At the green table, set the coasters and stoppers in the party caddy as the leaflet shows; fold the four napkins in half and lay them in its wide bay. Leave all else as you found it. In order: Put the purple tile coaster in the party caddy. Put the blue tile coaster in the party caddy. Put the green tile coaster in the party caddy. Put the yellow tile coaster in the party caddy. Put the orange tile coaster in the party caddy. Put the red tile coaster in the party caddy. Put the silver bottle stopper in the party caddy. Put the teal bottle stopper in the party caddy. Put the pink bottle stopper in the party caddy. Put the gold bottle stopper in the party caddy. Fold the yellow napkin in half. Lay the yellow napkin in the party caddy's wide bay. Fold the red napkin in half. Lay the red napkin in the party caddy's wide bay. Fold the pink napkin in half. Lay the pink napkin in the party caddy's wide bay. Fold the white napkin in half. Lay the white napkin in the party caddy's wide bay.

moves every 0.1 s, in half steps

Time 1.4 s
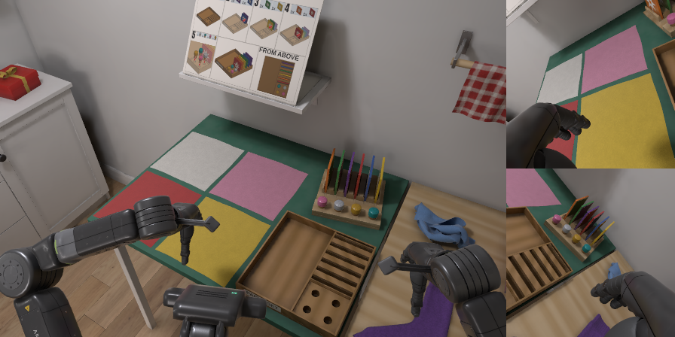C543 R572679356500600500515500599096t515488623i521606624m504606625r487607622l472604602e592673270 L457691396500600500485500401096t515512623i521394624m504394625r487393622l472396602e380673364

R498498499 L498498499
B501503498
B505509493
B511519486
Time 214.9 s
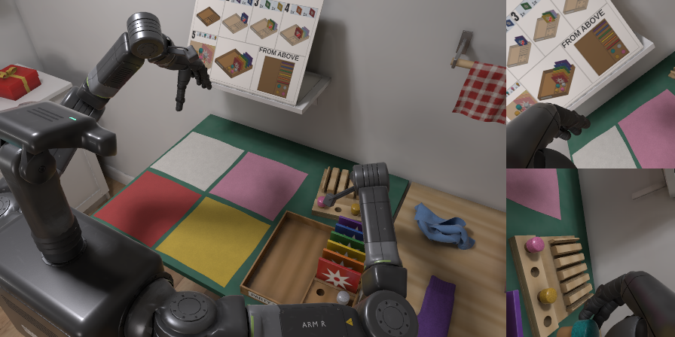C543 R570697431543590509479500598023t514527624i524565626m506564625r490543556l478542551e548667328 L458636468500600500448500414096t515512623i521394624m504394625r487393622l472396602e386639458

R457496445500460500500e505488434
R459496446500460500500
R459496446499462502500
R459494446501462503500
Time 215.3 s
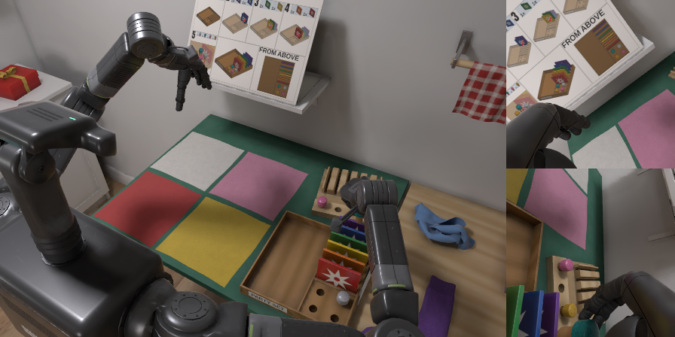C543 R562697420539590520453500588023t514527624i524565626m506564625r490543556l478542551e548665314 L458636468500600500448500414096t515512623i521394624m504394625r487393622l472396602e386639458

R457494445499460502500
R459494446500460500500
R459494446499462502500
R459496446499462502500
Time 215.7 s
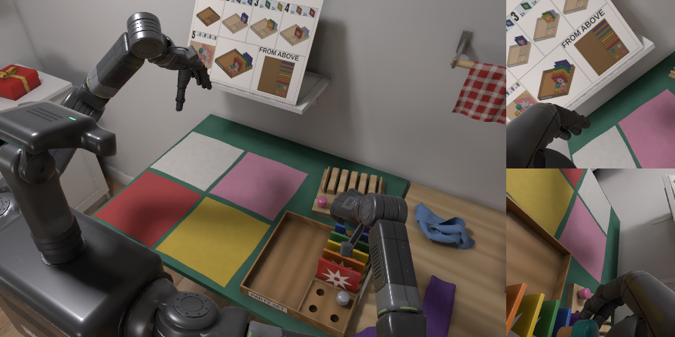C543 R553696409532590530430500572023t514527624i524565626m506564625r490543556l478542551e547663303 L458636468500600500448500414096t515512623i521394624m504394625r487393622l472396602e386639458

R459494446499460502500
R459496446500460500500
R463494447500462500500
R462494449500464500500
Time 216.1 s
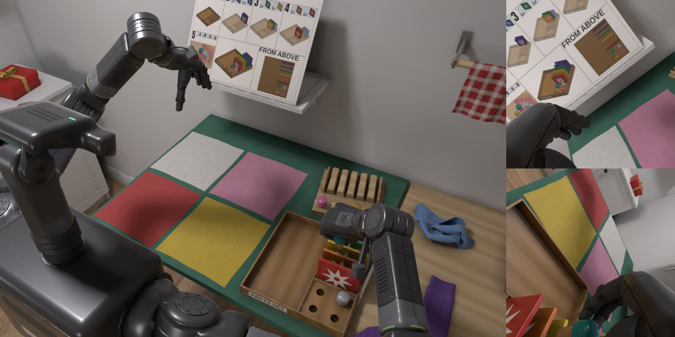C543 R545696398522590538413500550023t514527624i524565626m506564625r490543556l478542551e545660295 L458636468500600500448500414096t515512623i521394624m504394625r487393622l472396602e386639458

R464496450499464502500
R462498449499464502500
R465500453499466502500
R469506459500470500500
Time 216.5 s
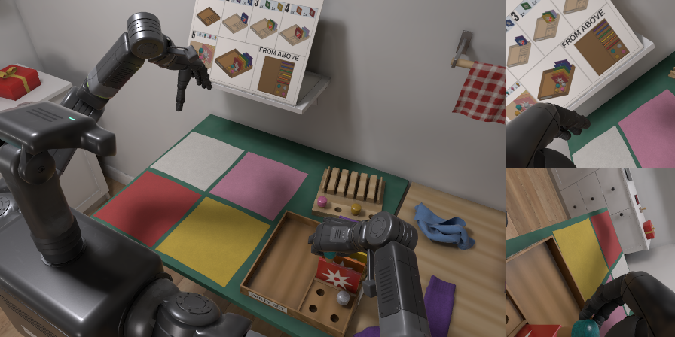C543 R538696388511590542404499526023t514527624i524565626m506564625r490543556l478542551e543657289 L458636468500600500448500414096t515512623i521394624m504394625r487393622l472396602e386639458

R476520471500476500500
R483534481498484499500
R491544491500490500500
R496552498
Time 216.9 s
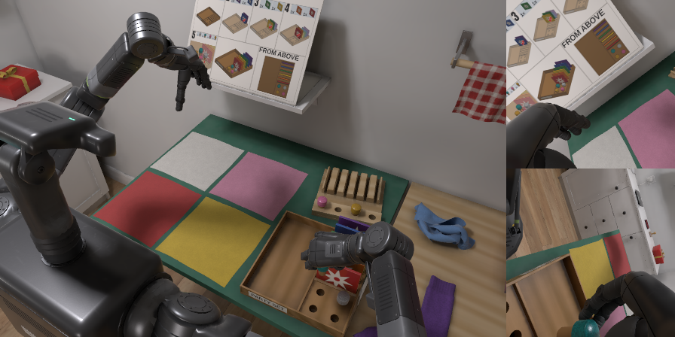C543 R534702383506590544401500514023t514527624i524565626m506564625r490543556l478542551e543657287 L458636468500600500448500414096t515512623i521394624m504394625r487393622l472396602e386639458

R499554502
R500552504
R500546504498500499500
R501540503
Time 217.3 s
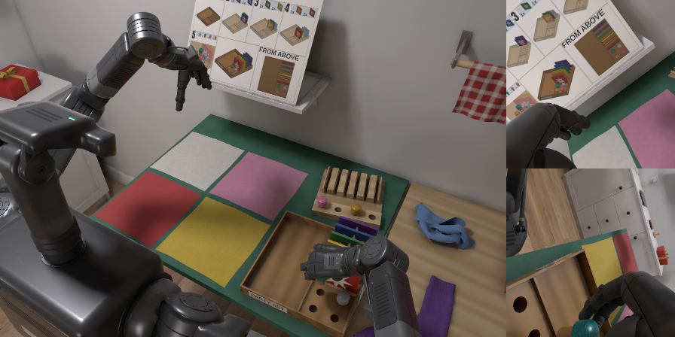C543 R534713384505590543401500513023t514527624i524565626m506564625r490543556l478542551e543660289 L458636468500600500448500414096t515512623i521394624m504394625r487393622l472396602e386639458

R501532503
R499528502
R499522502
R499518502
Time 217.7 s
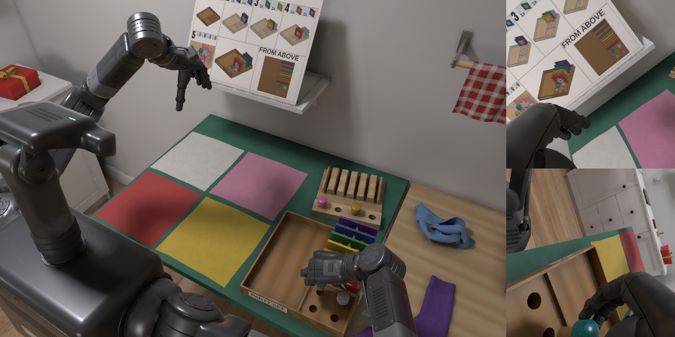C543 R535720385505590543401500513023t514527624i524565626m506564625r490543556l478542551e543662290 L458636468500600500448500414096t515512623i521394624m504394625r487393622l472396602e386639458

R499512502
R497508501
hold
R498500499
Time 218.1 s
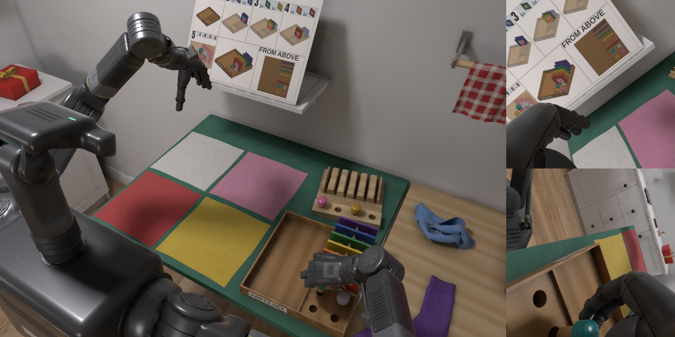C543 R535722385505590543401500513023t514527624i524565626m506564625r490543556l478542551e543663291 L458636468500600500448500414096t515512623i521394624m504394625r487393622l472396602e386639458

R498498499
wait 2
R498500499
R498502499
R497504496
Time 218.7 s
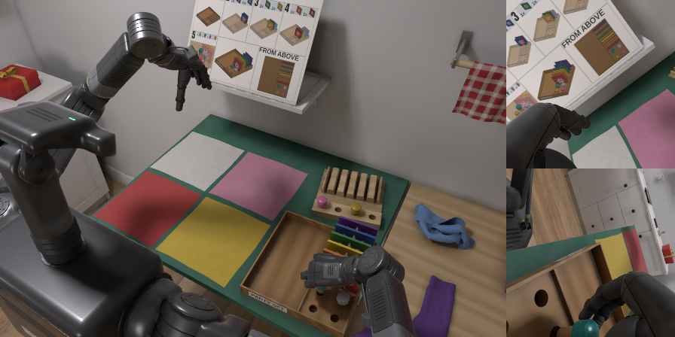C543 R535723385505590543401500513023t514527624i524565626m506564625r490543556l478542551e543663291 L458636468500600500448500414096t515512623i521394624m504394625r487393622l472396602e386639458

R497506496
R499506497
R498506499
R498504499
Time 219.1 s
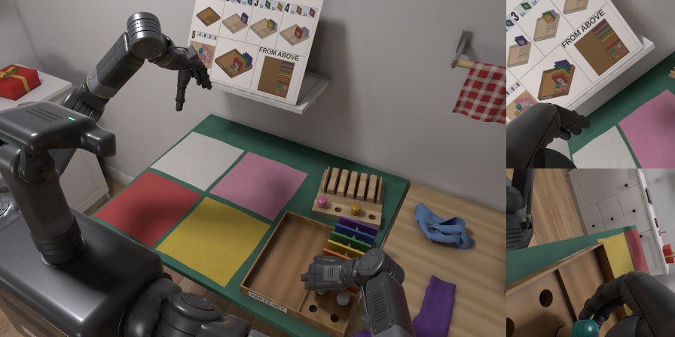C543 R535725385505590543401500513023t514527624i524565626m506564625r490543556l478542551e543663291 L458636468500600500448500414096t515512623i521394624m504394625r487393622l472396602e386639458

R498504499
R498504499
hold
hold
